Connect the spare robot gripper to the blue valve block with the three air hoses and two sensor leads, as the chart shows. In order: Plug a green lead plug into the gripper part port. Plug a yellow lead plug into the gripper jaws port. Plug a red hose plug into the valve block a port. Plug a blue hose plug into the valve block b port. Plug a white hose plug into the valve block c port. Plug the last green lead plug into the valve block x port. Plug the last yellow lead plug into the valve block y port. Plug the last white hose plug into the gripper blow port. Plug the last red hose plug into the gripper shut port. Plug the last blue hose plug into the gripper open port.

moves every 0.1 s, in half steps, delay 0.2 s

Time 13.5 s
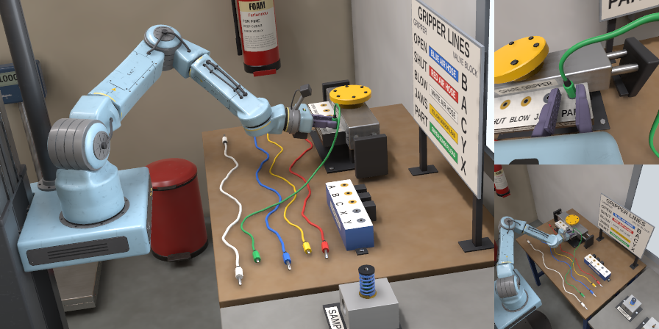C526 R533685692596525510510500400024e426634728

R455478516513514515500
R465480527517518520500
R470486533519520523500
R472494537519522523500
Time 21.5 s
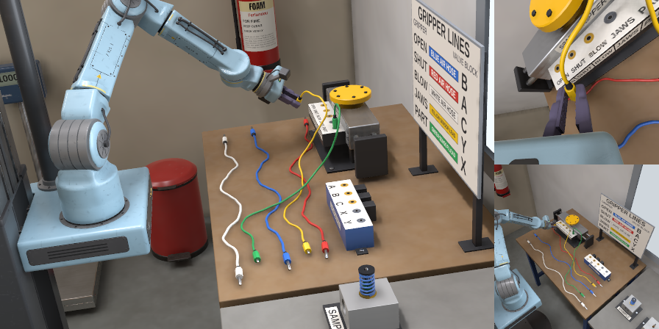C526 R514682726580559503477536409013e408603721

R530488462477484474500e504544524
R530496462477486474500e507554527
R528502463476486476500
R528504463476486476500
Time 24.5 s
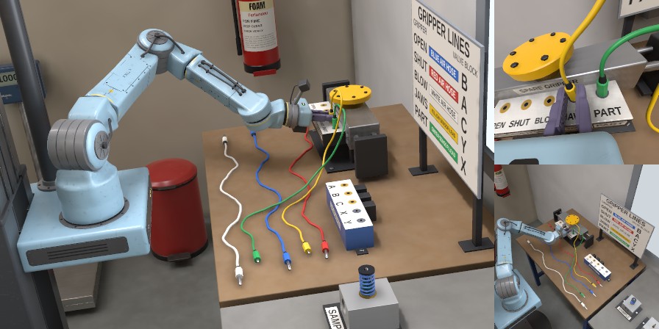C526 R534685703597523509509501400013e421636731

hold
hold
hold
hold
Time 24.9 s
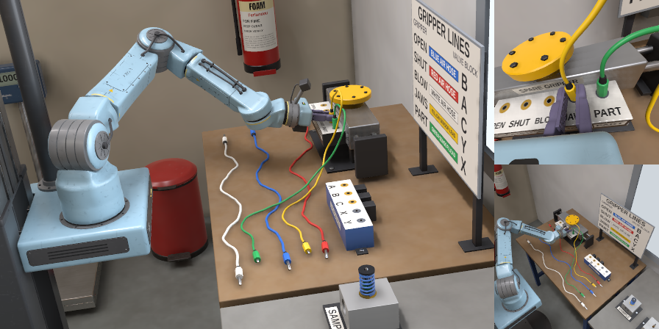C526 R534685703597524509509500400013e421636731

R500500500498500501511
hold
R500500500500500500500
hold
R497498500
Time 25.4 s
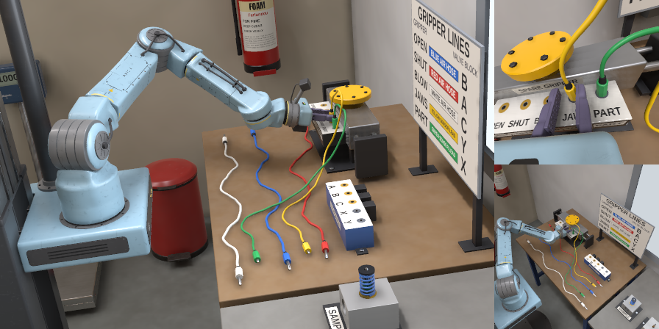C526 R534685703596525509509500400024e421635731

R491498497
R478494493
R463490489497500502500
R452484480495498506503e475452496
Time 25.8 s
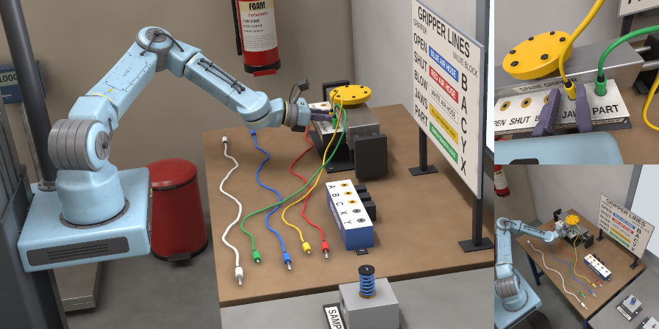C526 R532685702596525509509500400024e419635731

R446480472489496512503
R448474463484494519500
R453472460479494522500
R462476453478492525500
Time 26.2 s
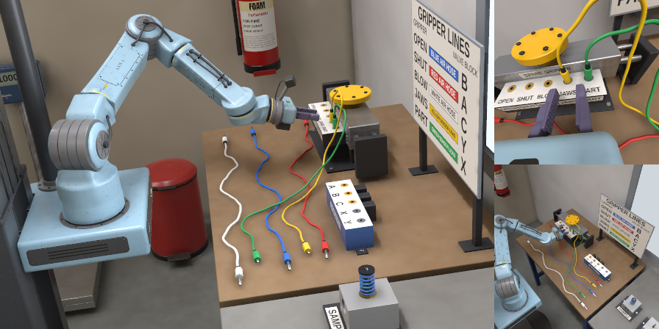C526 R522681698594532509512494401027e415626730

R469480448479492529500
R480488443479490529500
R489500439479490529500
R495508433479490529500
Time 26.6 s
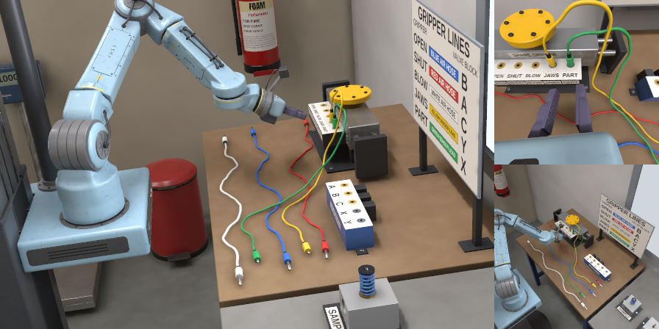C526 R514676687586550509520481404027e414607721

R500512430480488531500
R502516430480486531500
R502518433482486530500
R499516432485484530500
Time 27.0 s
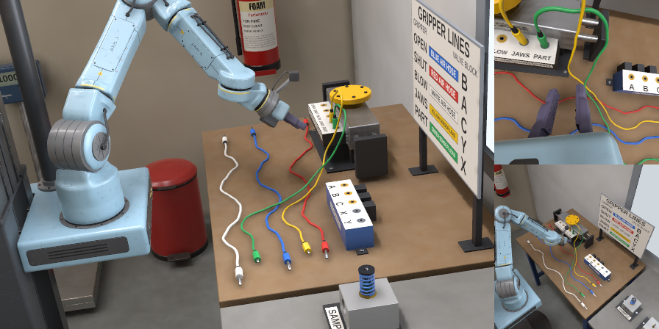C526 R513678673572569506534472410027e422594707

R501516428485482530500
R501516431483480529500
R500516434483480529500
R501514431485480527500
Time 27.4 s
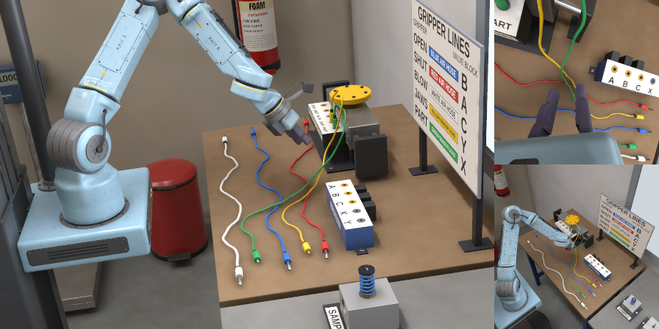C526 R514682656553585504554470421027e435588691

R500516430485478527500e550524477
R500516430486476525500e550530480
R501514431487474524500e549530476
R501514431487474524500
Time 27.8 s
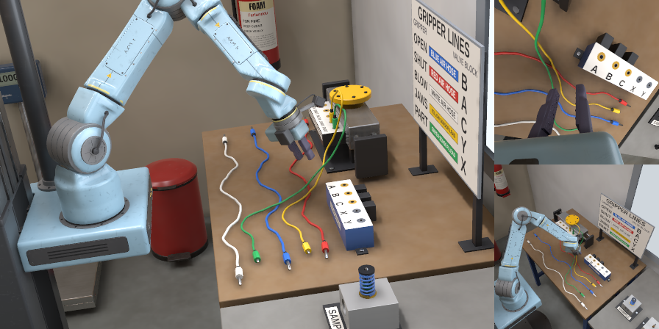C526 R514685642537593501570473433027e443591686

R501514431488472521500
R502514430487470519500
R502512430485470517500
R503516434487470516500
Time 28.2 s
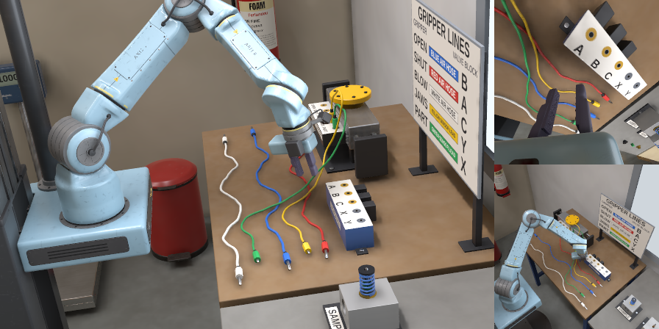C526 R515688625520598497587481455027e456599678

R504520436487472516500
R505526438486470515500
R504534443485468513500
R504538446485468513500e534548486
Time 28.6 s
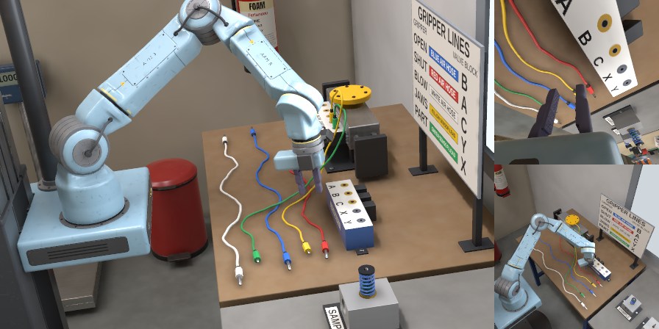C526 R516692612510599491596488475027e462604673

R506540449485470510500
R508538453486472508500
R506536457486474508500
R505526469489480505500
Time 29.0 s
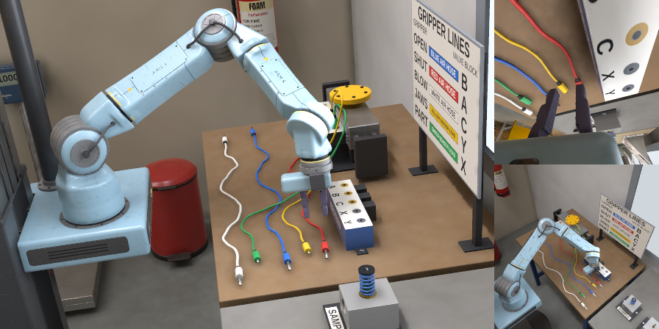C526 R517701599504598480600496502027e471616668

R502518479493488505500
R501508487497494502500
hold
hold
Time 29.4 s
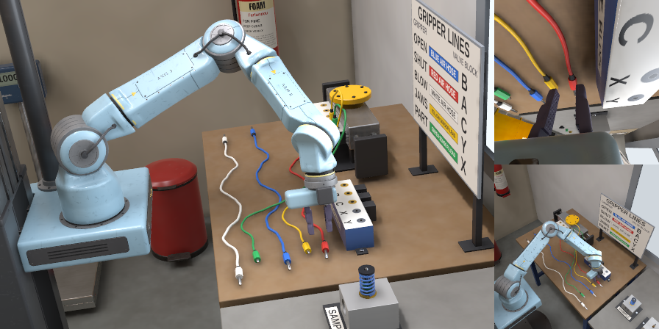C526 R518705594503597475599500513027e474620666

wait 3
R500502497500502500497
R501506494504506499500
R500510490510512500500
R502514486513516501500
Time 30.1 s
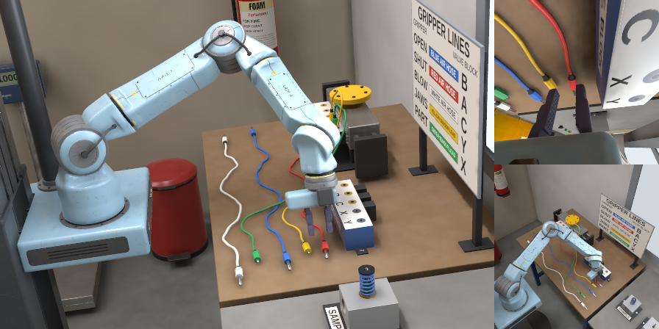C526 R518706594503597475599500512024e474620665

R502520486511514502500
R502524486508510501500
R499522488504506499500
R500520493
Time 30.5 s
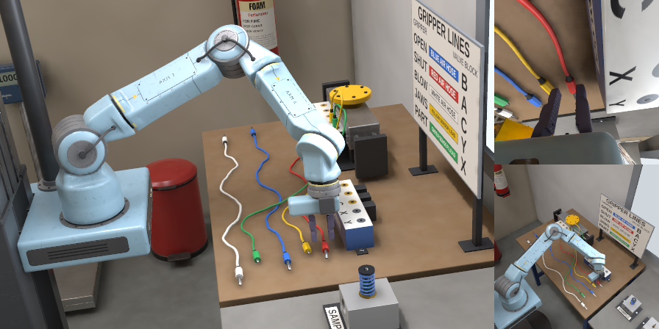C526 R519709591501598482600500503024e476622659

R500514497
hold
R499502498
R500500500502500499476
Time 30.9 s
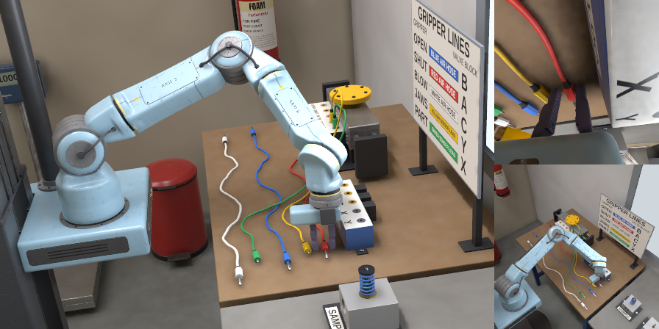C526 R519713590500599484600500500024e478624656

R500500500
hold
hold
hold
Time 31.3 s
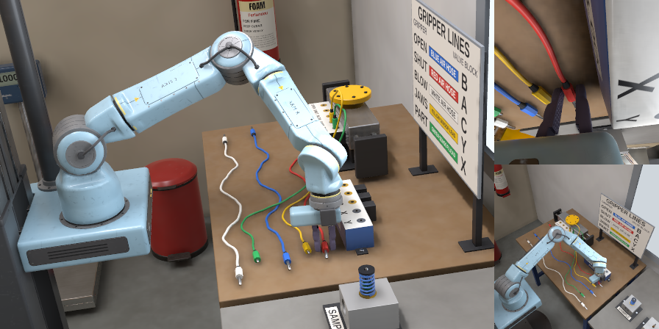C526 R519713590501599485600499500014e478624656

hold
hold
hold
R500496500502502499500
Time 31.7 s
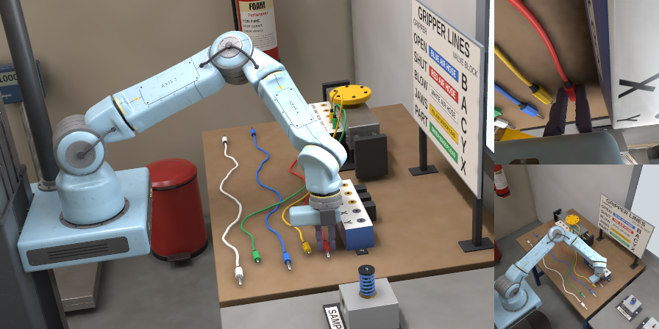C526 R519713590501599485600499500013e478624656

R498492501505506497500
R500482503510510490500
R500474503515514487500
R500466503519518482500
R499464506522520480500
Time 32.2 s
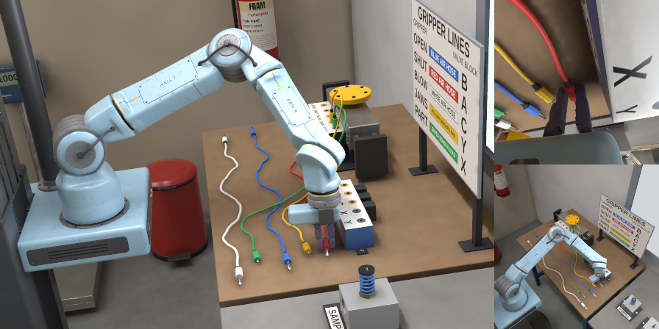C526 R519711590504599489600496496013e477621654

R499464513524522478500
R500468517524522478500
R501472526522520480500e476458483
R500474532522520480500e476460487
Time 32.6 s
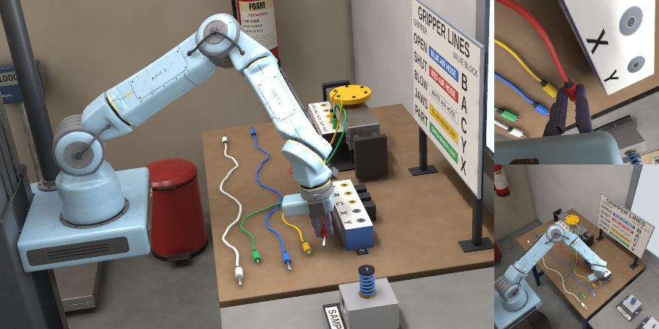C526 R518704592518598503596483479013e472610647

R500474534524522478500e474460487
R500474534524522478500e473460485
R500476534522520480500
R501476536522522480500
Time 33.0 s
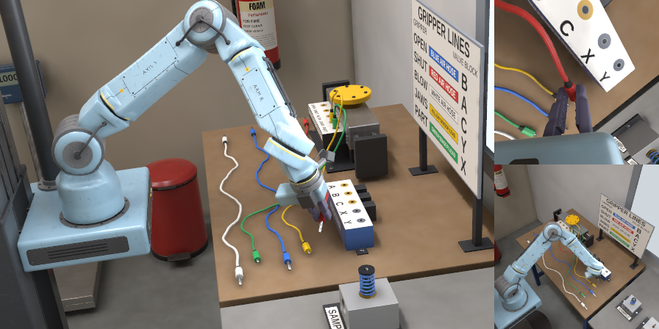C526 R518698598535592516588474460013e467600644

R500476534524522478500
R500474534524520478500
R498474533524520478500
R500474534524522478500
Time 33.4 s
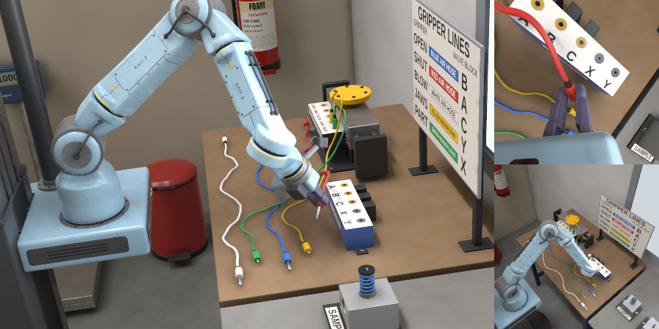C526 R518692606552582524575470442013e461593641

R501474533524522478500
R500474532521520478500
R500476532521522478500
R501478533524522478500
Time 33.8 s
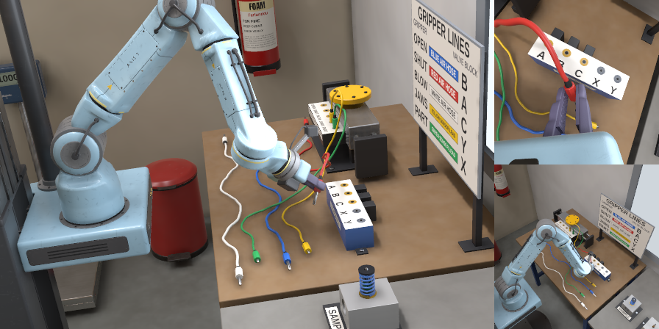C526 R518687613568568528560471425013e456587638

R507484531524522478500
R512492528522520480500
R518500526521520478500
R524506524523522477500
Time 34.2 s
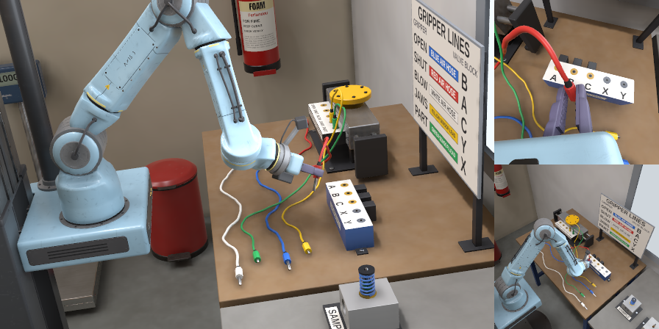C526 R519682621583549525540478411013e454586638

R525510526524522478500
R524512524522520480500
R522510521521520481500
R519508516517516483500
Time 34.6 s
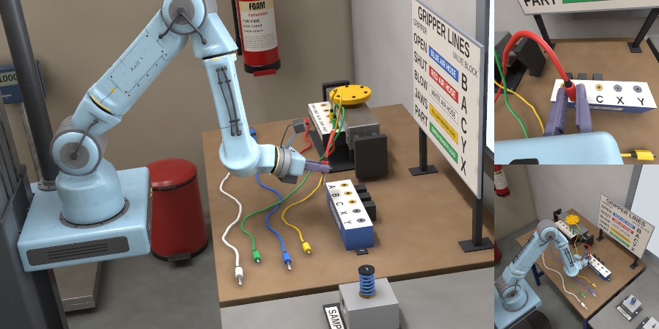C526 R523683626592534519524488404013e459590637

R512506511511512488500
R507504507507508493500
hold
R501500502
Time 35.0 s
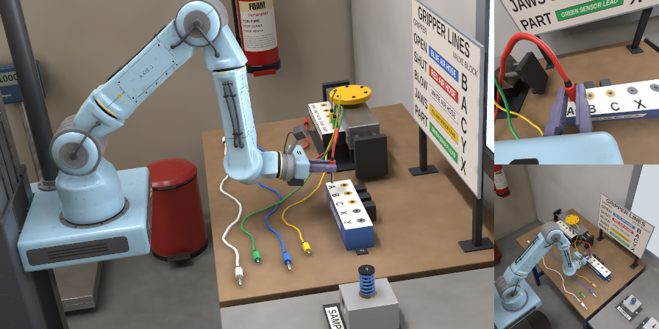C526 R528685630598519510511499401013e464597637

hold
hold
hold
hold
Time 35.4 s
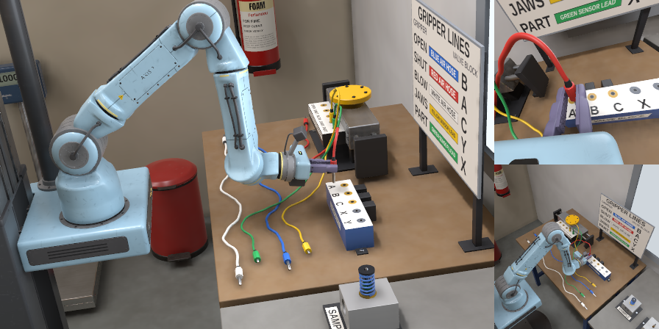C526 R528685630598518510510500400013e465597637

hold
R503502505
R508504509
R516506516
R520508518
R520512515
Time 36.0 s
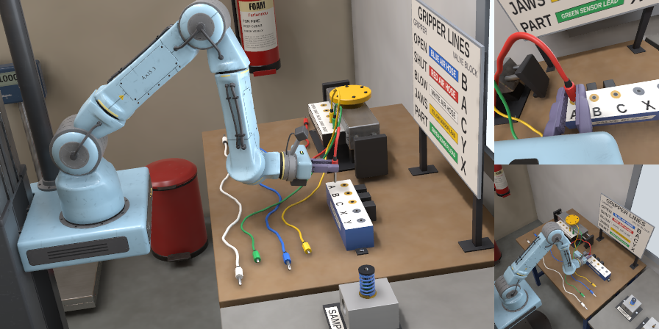C526 R529686632598519510510500401013e465598638

R516512509
R511512505
R506512501
R502512499
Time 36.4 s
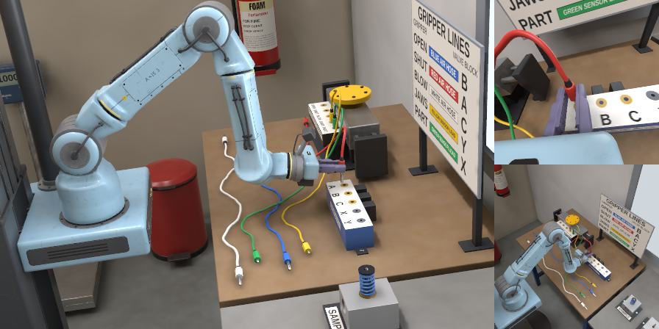C526 R533688635598519510510500400013e467601641

R500512500
R500510500
R500512500
hold
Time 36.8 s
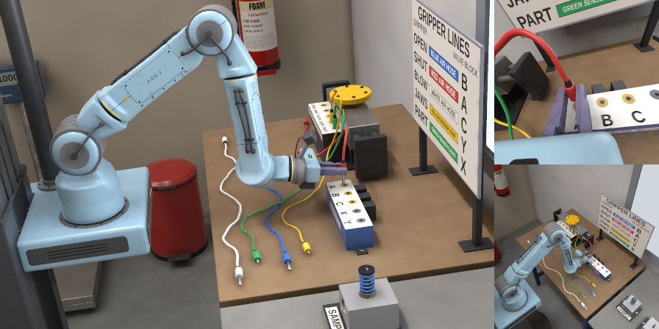C526 R534690635598517510510500400013e469603641

hold
hold
R497506500
R497512500
R497522500
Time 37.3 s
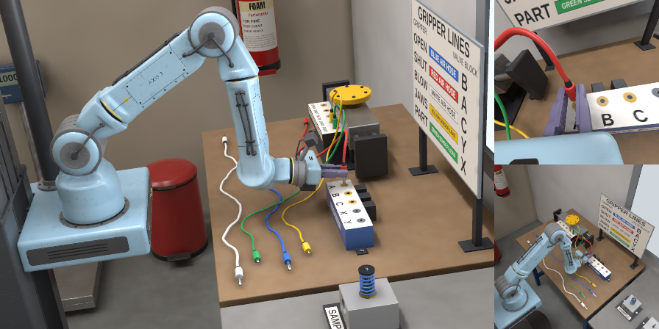C526 R534691635598518510510500400013e469604641

R497528500
R497534500
R497536500
R497532500
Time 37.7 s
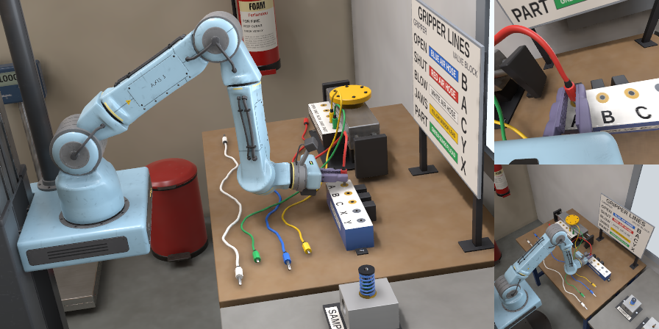C526 R534694635598516510510500401013e472608640

R497518500
R497514500
R497508500
R497502500
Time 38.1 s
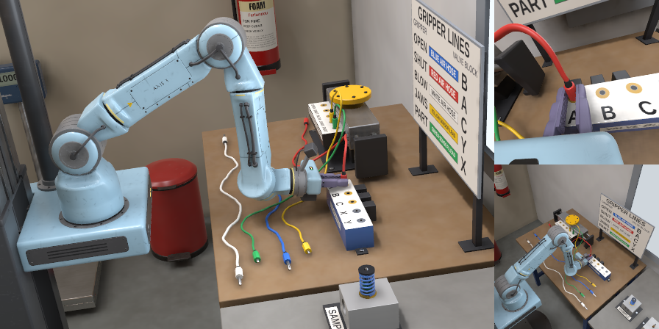C526 R534697635598516510510500401013e473610640

R497498500
hold
hold
hold
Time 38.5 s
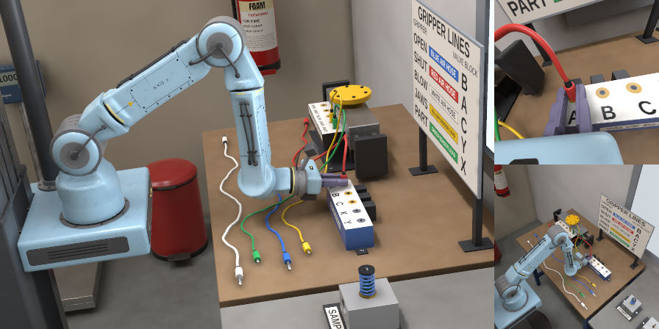C526 R534697635598518510510500400013e472609640

R497498500500500500511
hold
hold
hold
R497498500
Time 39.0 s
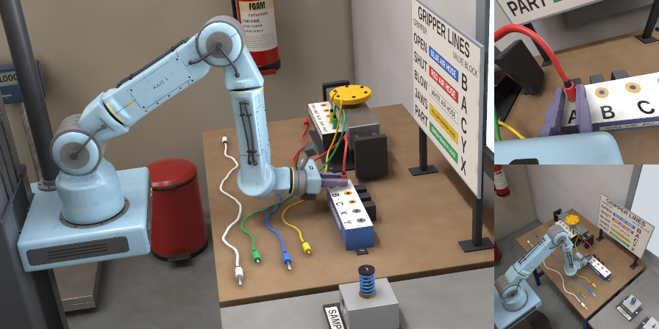C526 R534697635598518510510500400023e472609640

R491498497
R478496493498498501500
R464492491497498502500
R453486489493494505500
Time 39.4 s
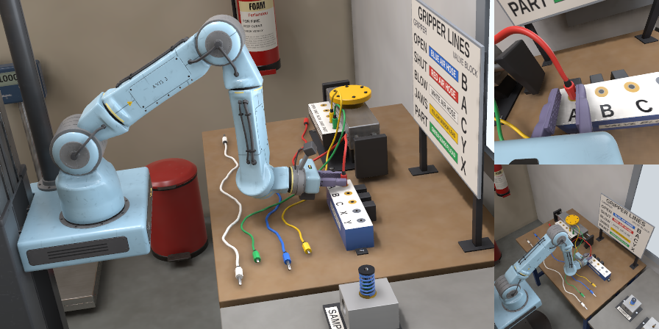C526 R532696634598518510510500401024e472607639

R449482487490490510500
R455480488483486514500
R463480489478482518500
R470480489477480519500
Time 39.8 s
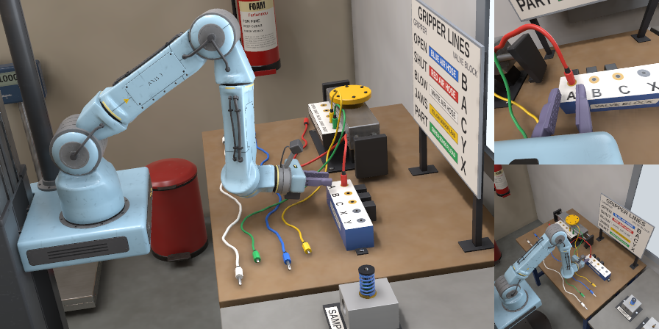C526 R522693631596524514516494401024e467600639

R472480488475478520500e462454509
R474482487475478520500e462456509
R473484482475478520500
R478490479476480522500
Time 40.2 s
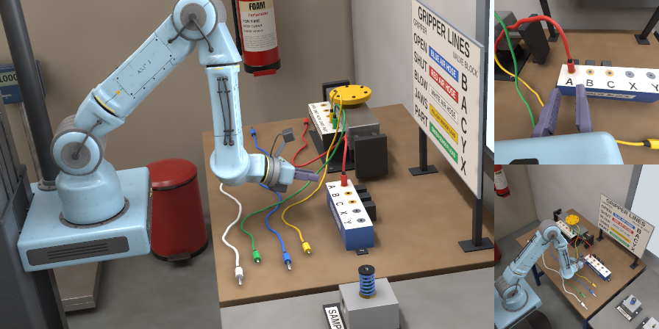C526 R515689629588541523533479408024e459591642

R481496472476480522500
R483500468475478520500
R485504464475478520500
R485506464475480520500
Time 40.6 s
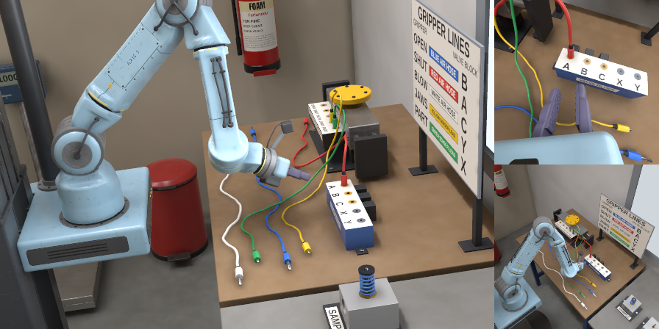C526 R510687623577558527551469419024e454586643

R486506463476480522500
R486504463476478522500
R485506461475478520500
R484506463475478520500
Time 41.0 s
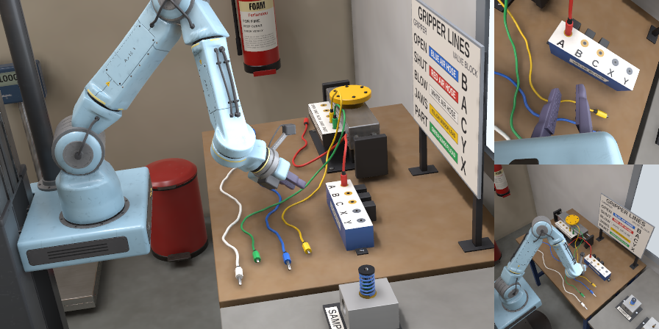C526 R507688616565572526565465433024e453585644

R485506461475480520500
R485504461475480520500
R484504460475478520500
R485506461476478522500
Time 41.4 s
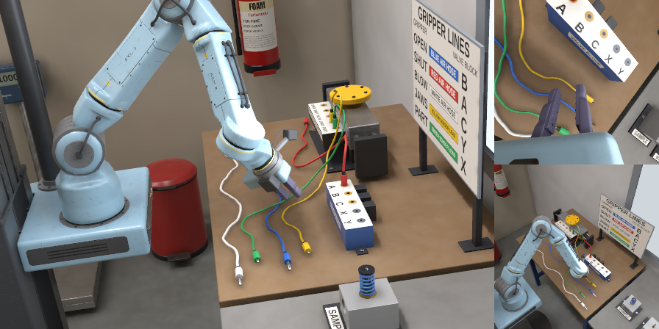C526 R504689608550584520580464452024e454586646

R486510463475480520500
R489516466475480520500
R488522469475478520500
R492528474475478520500
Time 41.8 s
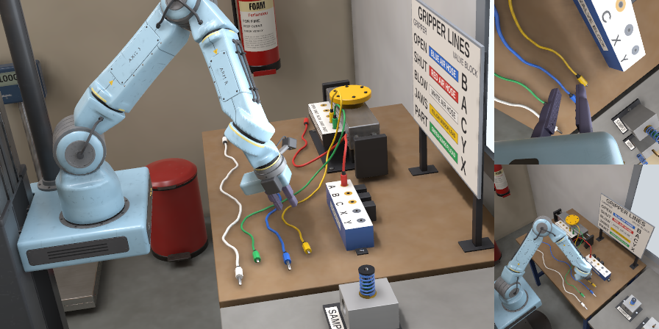C526 R501691599534594510591470473024e458590649

R493532476475480520500
R494534477473480521500e535556539
R494536477475480520500e532558539
R495534479477480519500
